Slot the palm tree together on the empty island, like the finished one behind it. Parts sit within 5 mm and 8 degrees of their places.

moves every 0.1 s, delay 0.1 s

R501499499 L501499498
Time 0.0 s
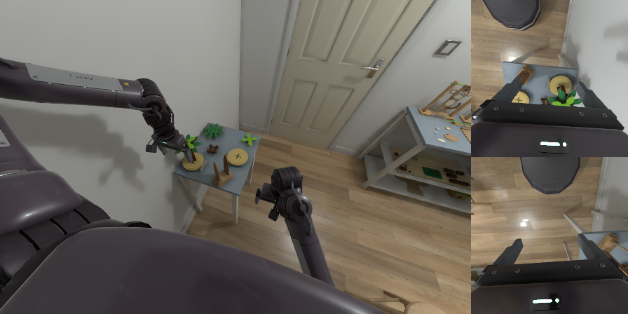C553 R535652302500600500406500533110e554626218 L438635350500600500406500533110e397524302

B501499502
B502496506
B504491512
R501500498 B506486519
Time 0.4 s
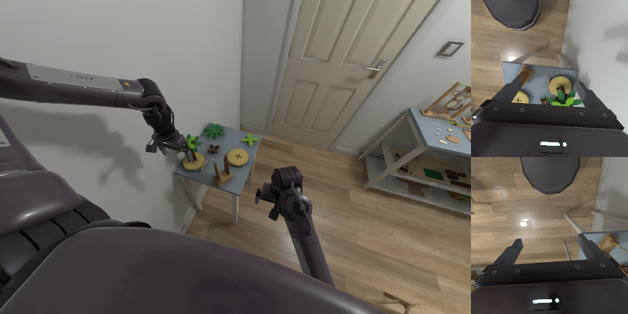C553 R535652302500600500406500533110e554626218 L438635350500600500406500533110e398524303

R502500498 B508482525
B510479531
B512475537
B514471542
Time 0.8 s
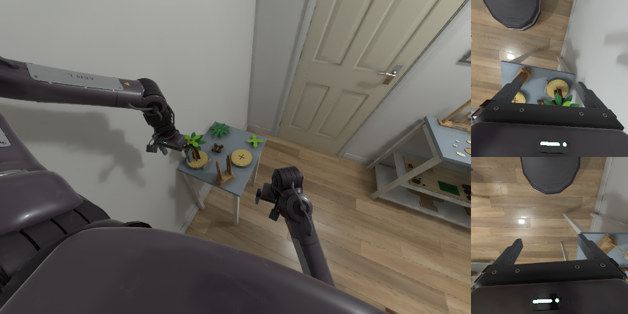C553 R535652302500600500406500533110e553626217 L438634350500600500406500533110e398524304

B517467548
L501499499 B519464553
B520461557
B521458561
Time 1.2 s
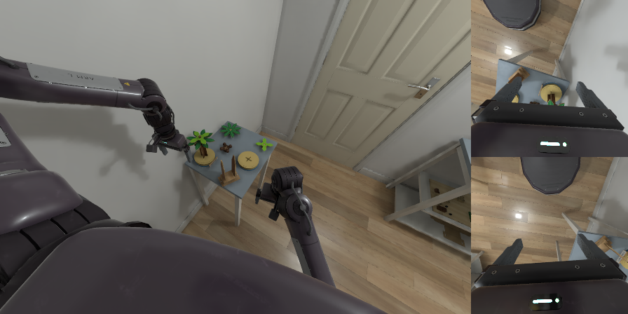C553 R535652302500600500406500533110e552626217 L438635350500600500406500533110e398524304

B523456566
B525453570
L500499499 B526451573
B527449576
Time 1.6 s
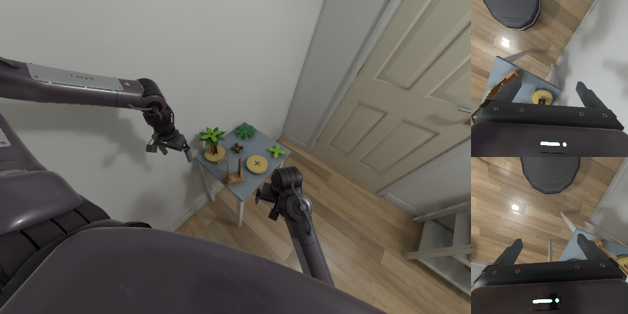C553 R535652302500600500406500533110e551626216 L438635351500600500406500533110e397524305

B528447578
B529446580
B530445582
B530444583
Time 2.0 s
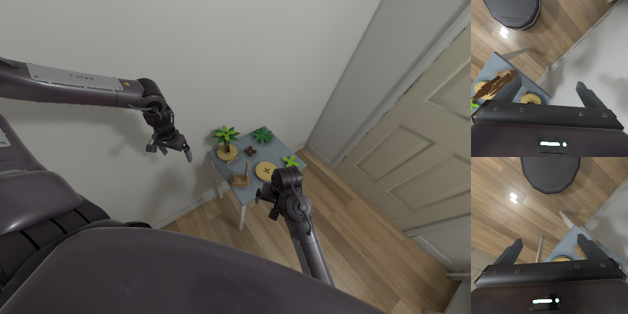C553 R535652302500600500406500533110e551626216 L438634351500600500406500533110e397524306

B530444584
B531444584
B531444584
B530444583
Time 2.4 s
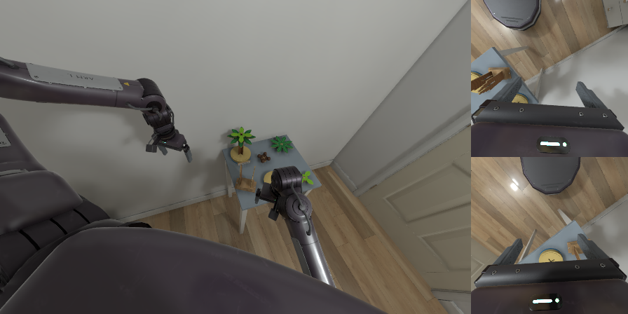C553 R535652302500600500406500533110e550626216 L438634351500600500406500533110e397524306

B529445581
B529446580
B528448578
B527449575
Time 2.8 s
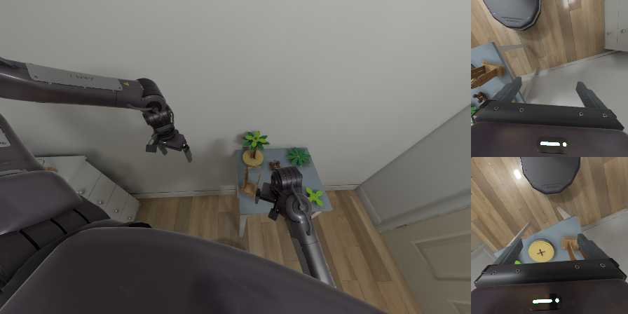C553 R535652302500600500406500533110e550626216 L438634351500600500406500533110e397524305

B525451572
B524454569
B523457565
B521459560
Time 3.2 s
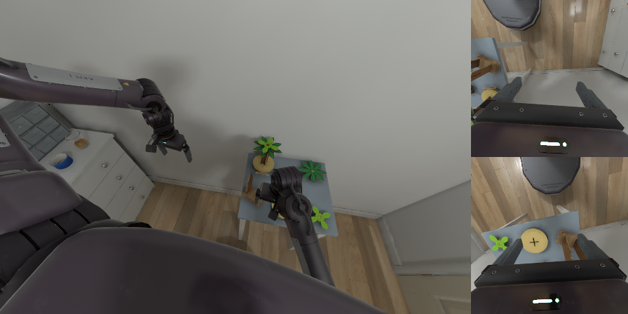C553 R534652302500600500406500533110e551626217 L438634350500600500406500533110e396524305

B519461556
B518465552
B516469546
B514472541
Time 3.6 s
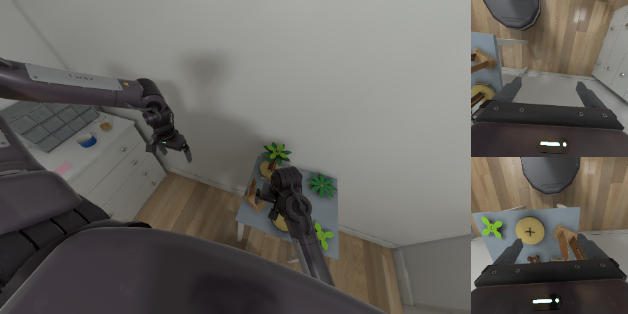C553 R534652302500600500406500533110e552626217 L438634350500600500406500533110e396524304

B512475535
B510480529
B507484523
B505488518
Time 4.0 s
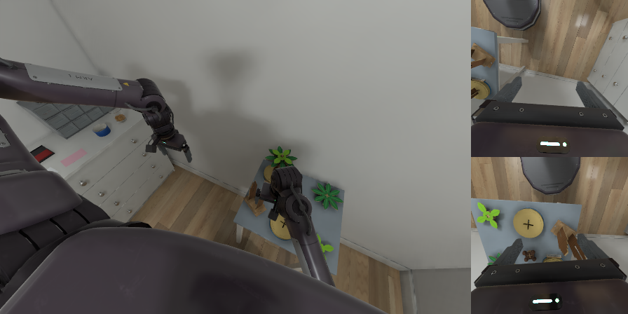C553 R534652302500600500406500533110e552626217 L438634350500600500406500533110e396524303

B503492512
hold
hold
hold
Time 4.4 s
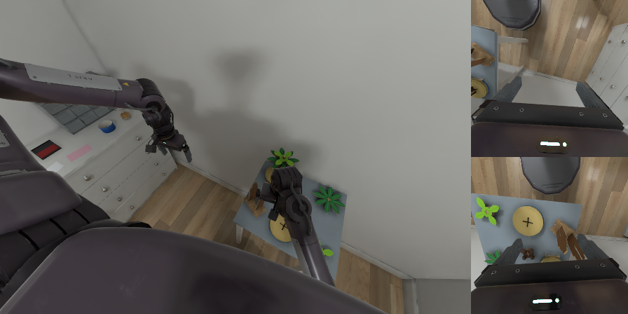C553 R534652302500600500406500533110e554626218 L438634350500600500406500533110e397524302

hold
hold
hold
hold
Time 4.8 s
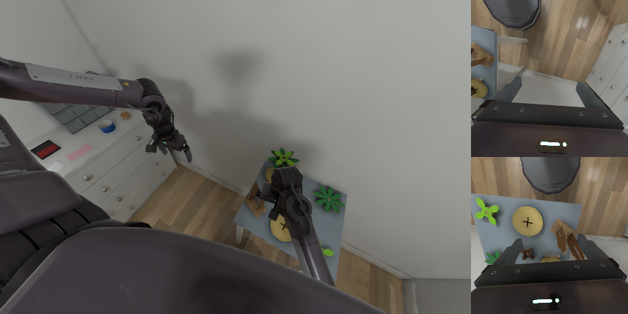C553 R535652302500600500406500533110e554626218 L438635350500600500406500533110e398524302

hold
hold
hold
R500497503502498499500
R499493511506493497500
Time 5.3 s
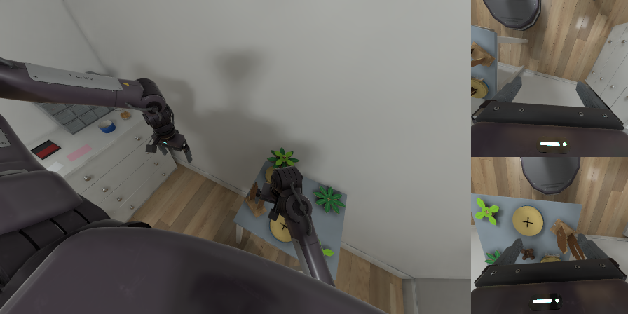C553 R535652302500600500406500533110e554626218 L438635350500600500406500533110e398524302

R497489519511488495500
R494484527515482494500
R489477533518476492500
R483472536521472489500
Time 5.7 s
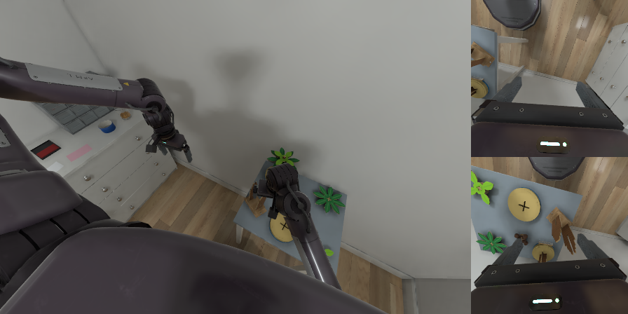C553 R533648310506599515401503516110e559625222 L438634350500600500406500533110e397524302

R475469536523467487500
R468469532523462486500
R461471525523457484500
R457476513521454482500
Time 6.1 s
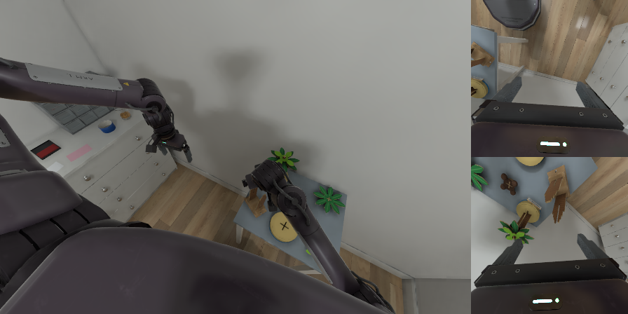C553 R522635326508586550407525471110e570622233 L438635350500600500406500533110e397524302

R456486500518452481500e532477528
R460500487514450479500e533473527
R470514474509450477500e533470524
R485527464503452477500e532467520
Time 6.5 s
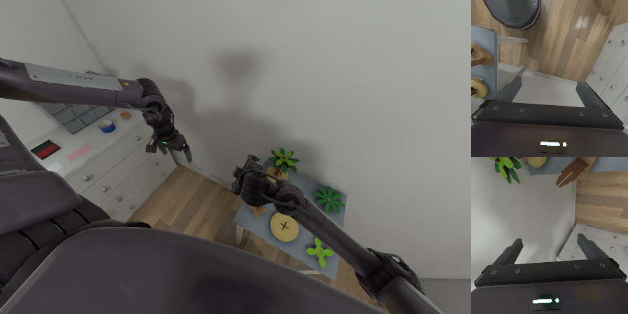C553 R504629328486570570459560431110e586611246 L438634350500600500406500533110e397524302

R502537457498455476500e531465517
R520543452494459476500e529463513
R536544450489464476500e527463510
R550540451486469477500e524463507
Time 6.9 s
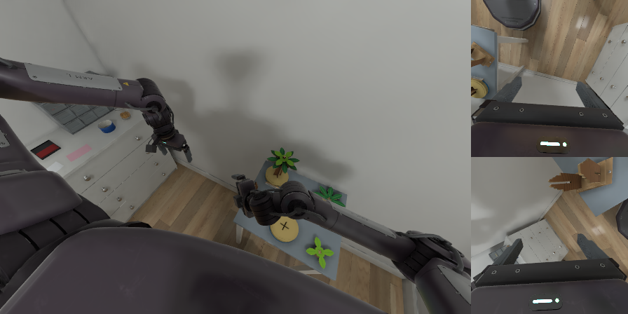C553 R503644311470579553532561427110e600595253 L438634350500600500406500533110e397524302

R558533453485474479500e520465504
R561526455484479481500e517468502
R559518459484484483500e514472501
R553510465485488486500e511476500
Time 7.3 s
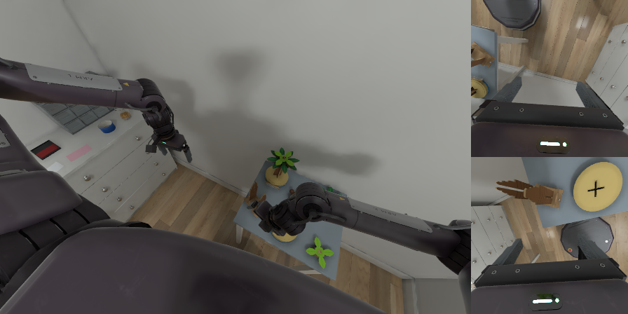C553 R526659291483596523575528440110e610581254 L438635350500600500406500533110e397524302

R544505471487491489500e507481500
R534502477490494491500e506486500
R522501485493497494500e503492501
R511500492e501496500
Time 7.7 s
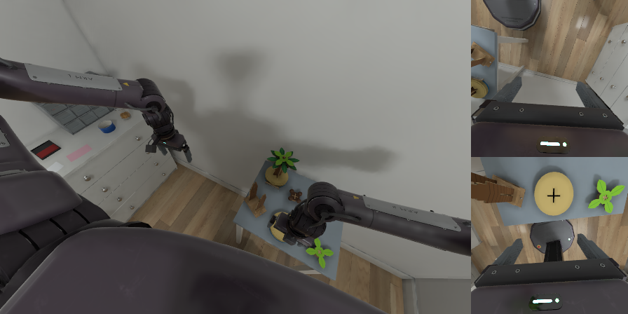C553 R546662278498600503586504448110e614572253 L438635350500600500406500533110e397524302

hold
R501499499500499500500
hold
hold
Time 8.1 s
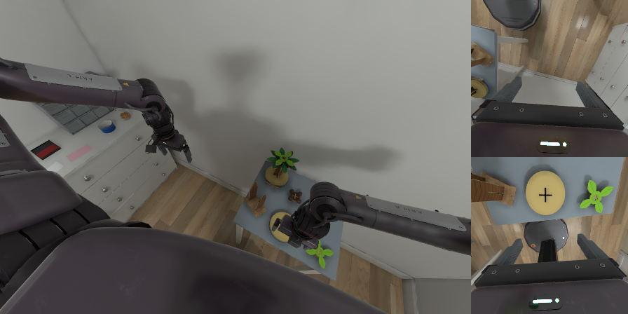C553 R548662276500600500586500449110e614571253 L438635350500600500406500533110e397524302

R496494506500502500500e495493511
R492488515500505500460e490485521
R486486526500508500460e483476531
R481486536500510500460e475472537
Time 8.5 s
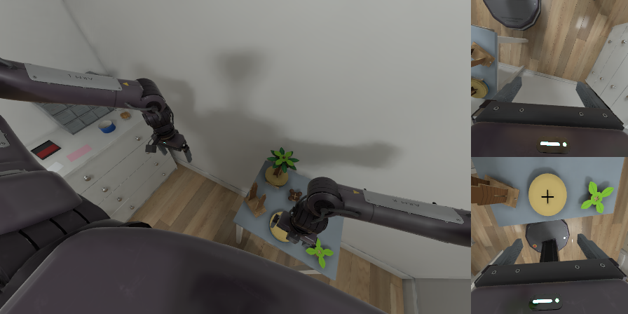C553 R547660280500600500585500447110e612567257 L438634350500600500406500533110e397524302

R478486543500511500460e470472537
R477487546500512500460e469478532
R478487547500513500460e468487527
R478488546501513500464
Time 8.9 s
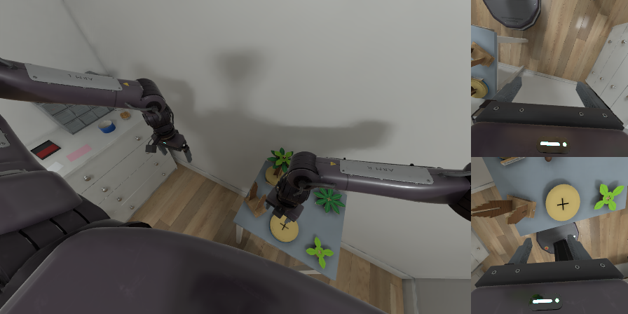C553 R538654298500600500574500433070e601556272 L438635350500600500406500533110e397524302

R477489546501512500500
R477491544500512500500e461492521
R480494540500511500500e461490519
R484496534501509500500e466491514
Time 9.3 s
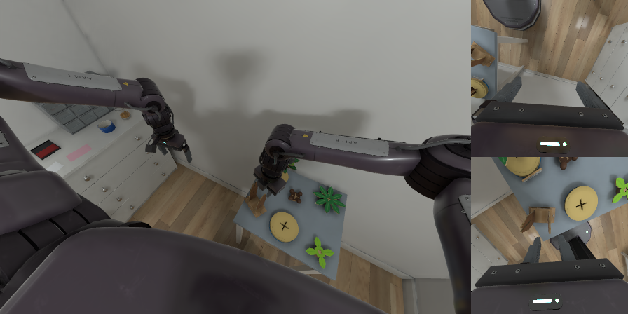C553 R528649319500600499560499420034e585553282 L438634350500600500406500533110e397524301

R489500523501506500500e473493509
R494503513501504500500e482499506
R498503505e490503504
hold
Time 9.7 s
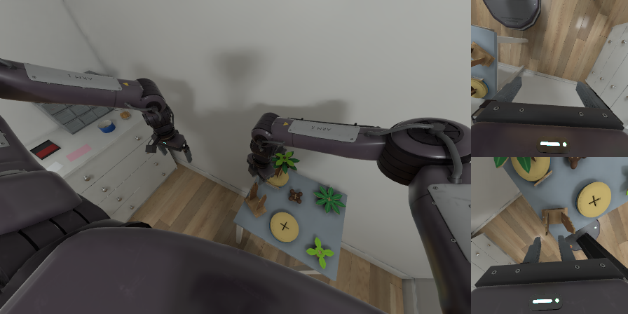C553 R523649330500600499551499414034e574550286 L438634350500600500406500533110e397524301

hold
hold
hold
hold
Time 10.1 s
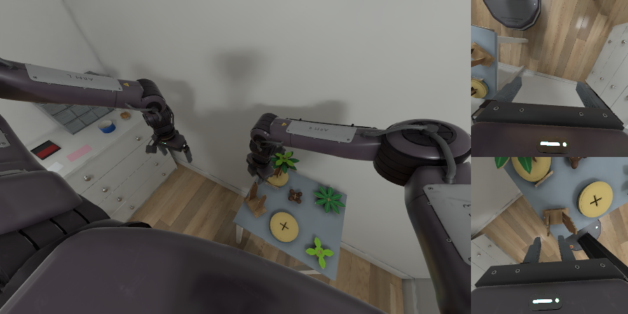C553 R522650331500600500551500414034e574551287 L438635350500600500406500533110e397524302

R501499497
hold
hold
R501499498
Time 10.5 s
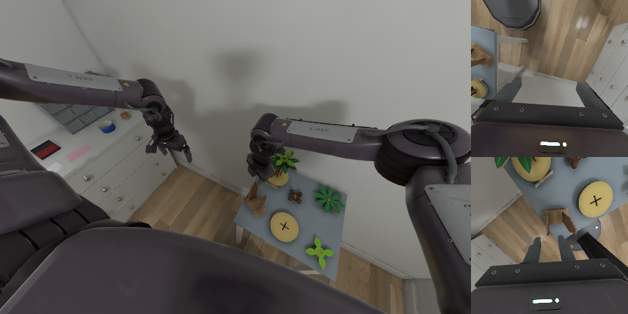C553 R522650331500600500551500414034e574551287 L438635350500600500406500533110e397524301

hold
hold
R501509498
R500521498500501500500
R500532498
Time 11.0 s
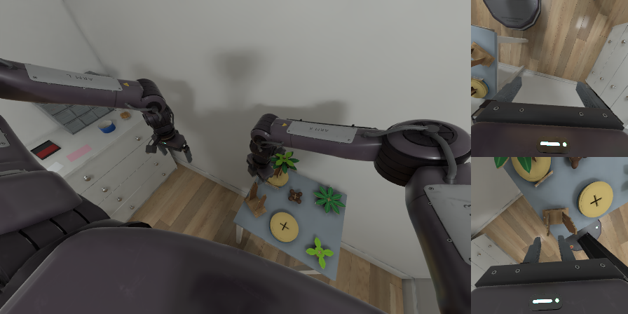C553 R523652331501600500551500414034e574552287 L438635350500600500406500533110e397524301

R500537499
R501538499
R500534499501500501466
R501527498
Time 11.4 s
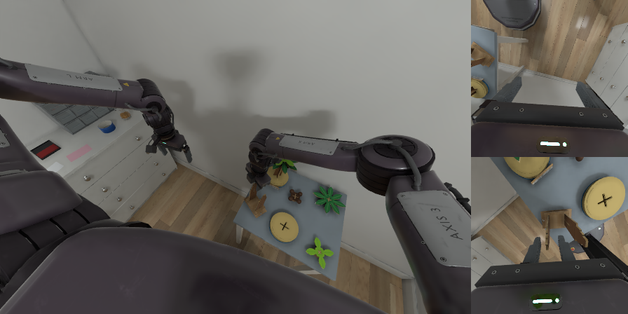C553 R522668331500600499551499414034e570562287 L438635350500600500406500533110e397524301

R501518498
R500508499
R500502498
hold
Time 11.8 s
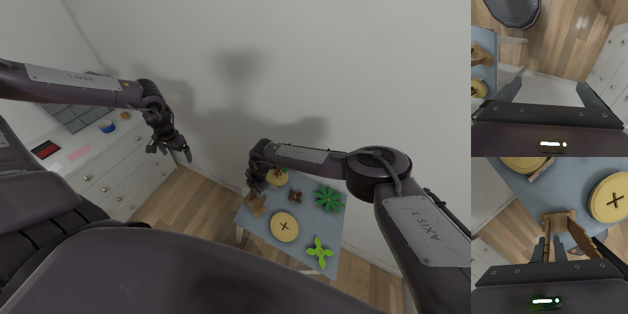C553 R522676331500600500550500414009e568567286 L438635350500600500406500533110e397524301

hold
hold
hold
R501488499
R501474499
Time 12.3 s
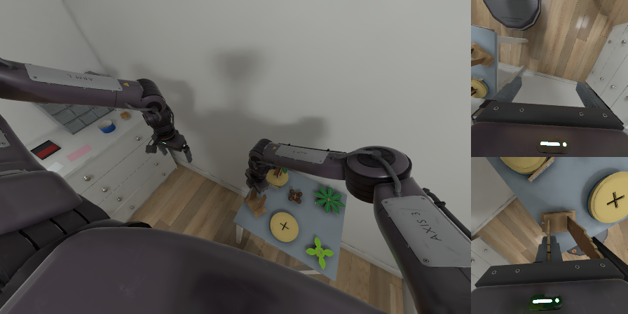C553 R522676331500600500550500414004e568567286 L438635350500600500406500533110e397524301

R504461498500502500500e509474503
R509454497500505500500e516472500
R521460496500511500500e523480497
R535474495499517500500e529489492
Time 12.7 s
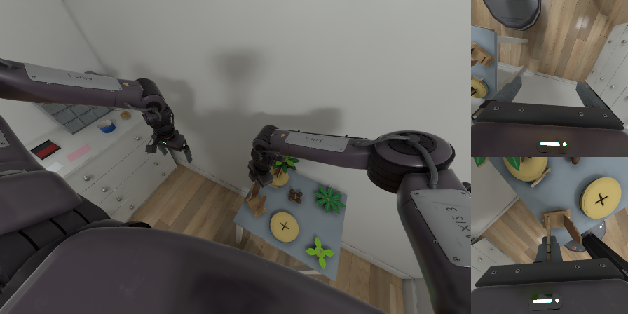C553 R525659330500600501545501411004e574557286 L438634350500600500406500533110e397524301

R548491493499524500500e536497485
R554504490500530500500e538504482
R552512478500534500500
R544514465500536500500
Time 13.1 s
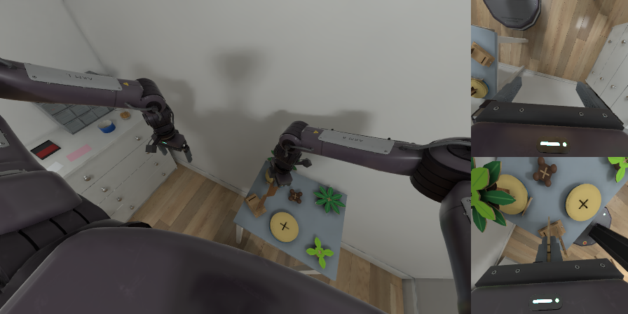C553 R545656327500600500507500400004e590554280 L438634350500600500406500533110e397524301

R530514454500534500500
R518513447500532500500
R511513449500528500500
R507514457499522500500e516508480
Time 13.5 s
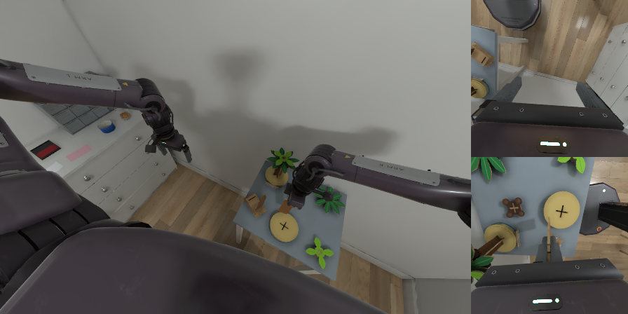C553 R557662307500600501458501409004e607561266 L438634350500600500406500533110e396524301

R505514471499515500500e508507488
R503513484500509500500
R501507492
R500502497
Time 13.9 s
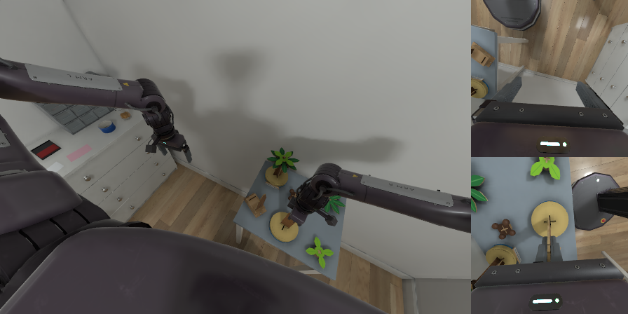C553 R558668296500600500440500420004e612564259 L438635350500600500406500533110e397524302

R500499499500500500500
hold
hold
R500501499
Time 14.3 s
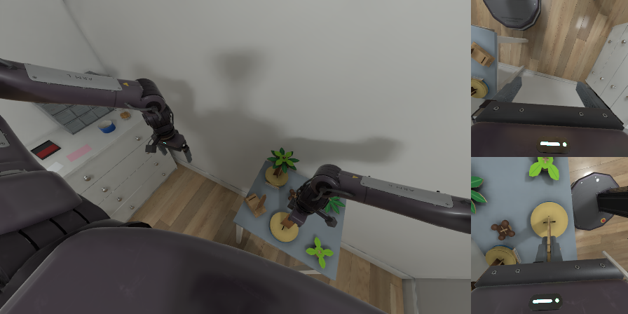C553 R558668296500600500440500420004e612565258 L438635350500600500406500533110e397524302

R500503499
R500504499
R500503499
R501502499
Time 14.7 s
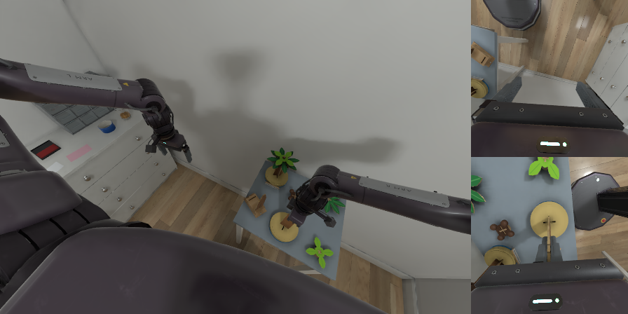C553 R558670296500600500440500420004e612565259 L438635350500600500406500533110e397524302

R501502499
R501503498
R501503498
R501504499
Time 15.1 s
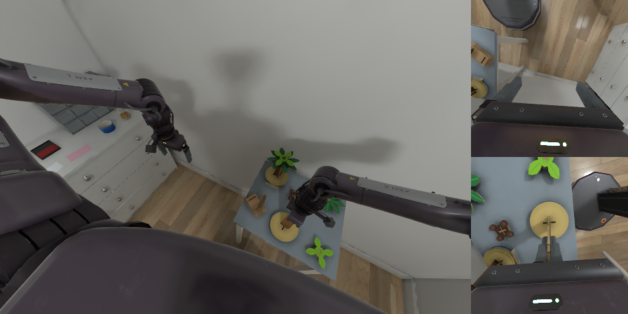C553 R558671296500600500440500420004e612566259 L438635350500600500406500533110e397524302

R501506499
R500498499
hold
hold
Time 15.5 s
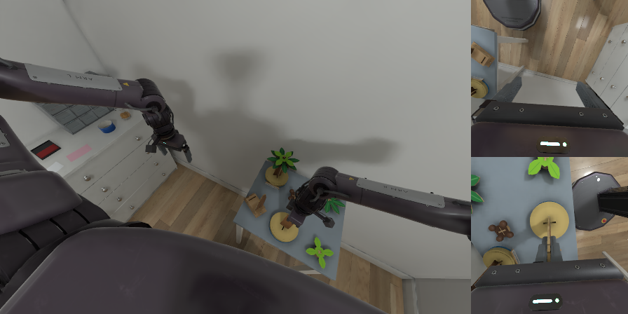C553 R558671296500600500440500420004e611567259 L438635350500600500406500533110e397524302

hold
hold
hold
hold
R502500499
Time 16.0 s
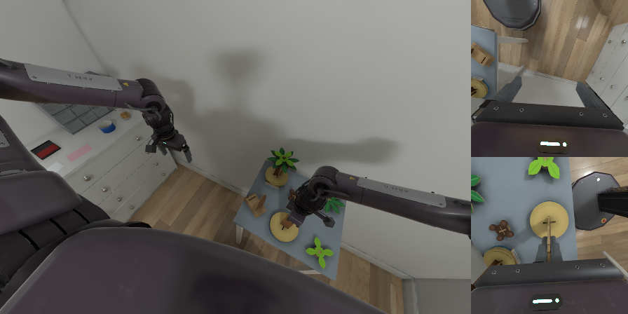C553 R558671296500600500440500420004e612566259 L438635350500600500406500533110e397524302

R502500499500499500500
hold
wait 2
R500500498
R499500498
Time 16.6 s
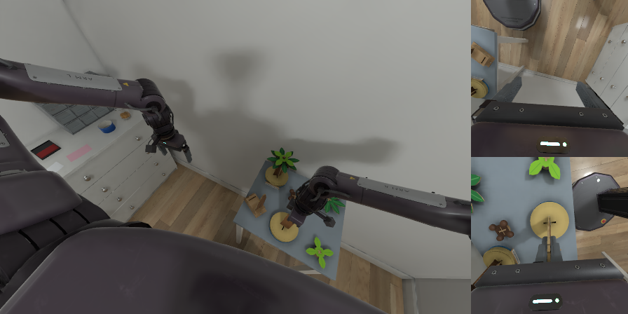C553 R558671296500600500441500419004e612566259 L438635350500600500406500533110e397524302

R499500497
hold
hold
hold
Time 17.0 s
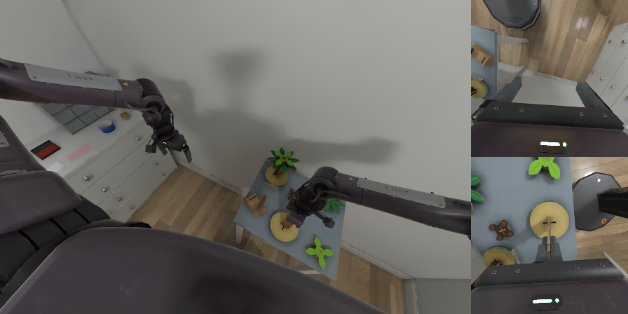C553 R558671296500600500441500419004e612566259 L438635350500600500406500533110e397524302

R501501499
R501503499
R501505499
R500505499
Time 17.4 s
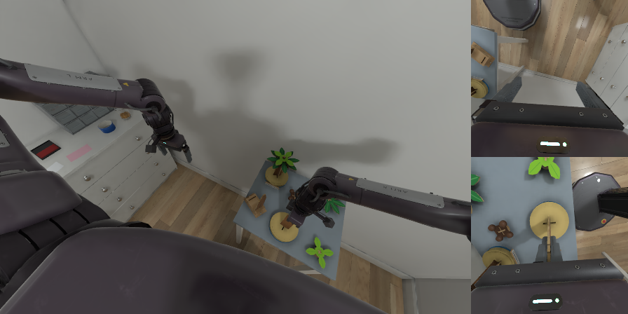C553 R558672296500600500441500419004e612567259 L438635350500600500406500533110e397524302

R500504499
R500503499
R501504499
R501504498
